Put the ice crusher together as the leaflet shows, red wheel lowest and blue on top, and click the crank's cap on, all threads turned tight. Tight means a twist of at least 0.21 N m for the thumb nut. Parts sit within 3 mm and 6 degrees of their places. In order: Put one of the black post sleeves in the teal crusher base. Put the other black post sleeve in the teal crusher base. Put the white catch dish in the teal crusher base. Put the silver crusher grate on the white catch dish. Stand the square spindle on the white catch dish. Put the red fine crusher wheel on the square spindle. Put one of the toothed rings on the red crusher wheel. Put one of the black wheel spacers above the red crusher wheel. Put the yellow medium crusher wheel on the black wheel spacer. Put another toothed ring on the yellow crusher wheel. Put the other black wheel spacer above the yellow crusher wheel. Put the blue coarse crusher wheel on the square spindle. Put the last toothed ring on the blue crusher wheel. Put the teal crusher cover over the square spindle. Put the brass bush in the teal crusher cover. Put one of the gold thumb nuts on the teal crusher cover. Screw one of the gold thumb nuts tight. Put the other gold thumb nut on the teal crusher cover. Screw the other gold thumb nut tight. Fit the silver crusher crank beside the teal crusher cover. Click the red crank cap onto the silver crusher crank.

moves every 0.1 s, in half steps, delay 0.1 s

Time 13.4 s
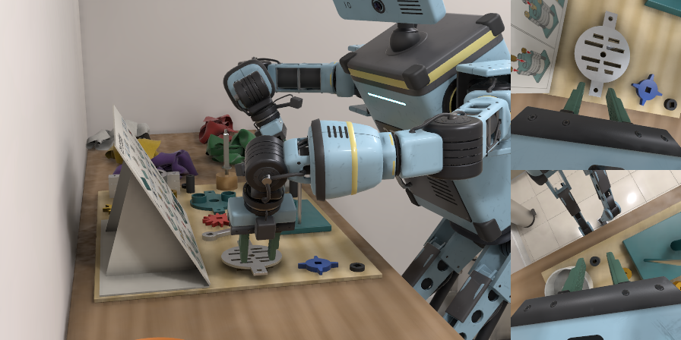C515 R526623692548588497494500400039e502576771 L502631563492591542598500520040e583576547

hold
R500500500500500500500
hold
hold
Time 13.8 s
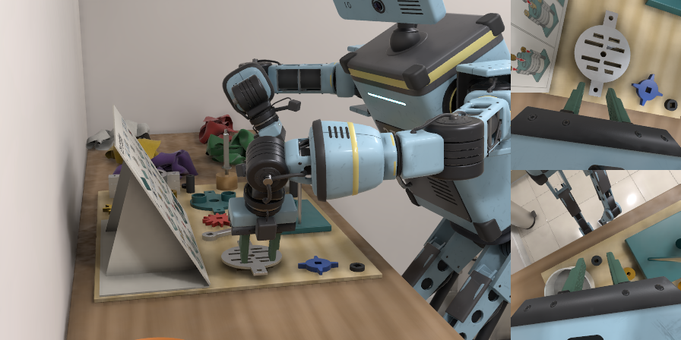C515 R526624693549587497493500400039e502577772 L502631563492591541598500520040e583576547

R501522502
R504544502
R503548500
R500538500
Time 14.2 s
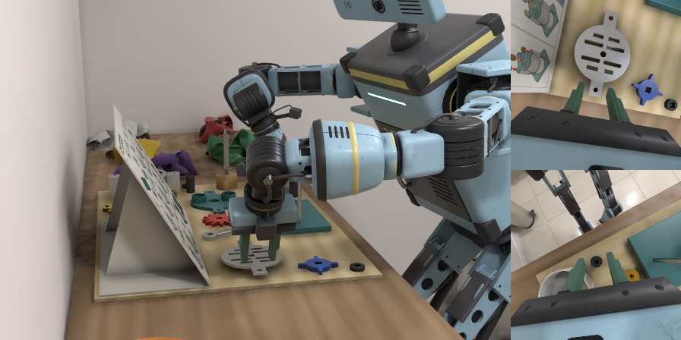C515 R526630693549587497493500400039e502579772 L502631563492591541598500520040e583576547

R500526500 L499500498
R500514500
hold
hold
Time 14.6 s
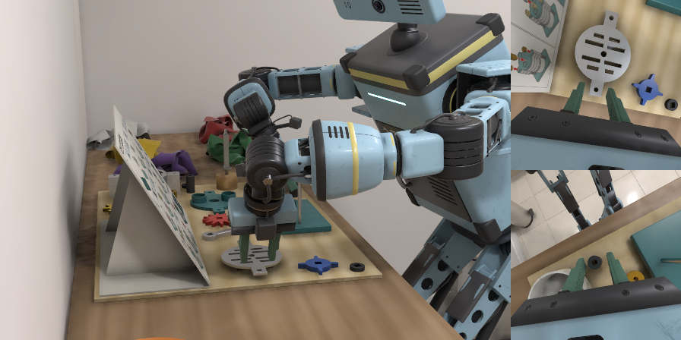C515 R526635693549587497493500400039e503582772 L502631563492591541598500520040e583576547

R500500500501500502461
hold
hold
hold
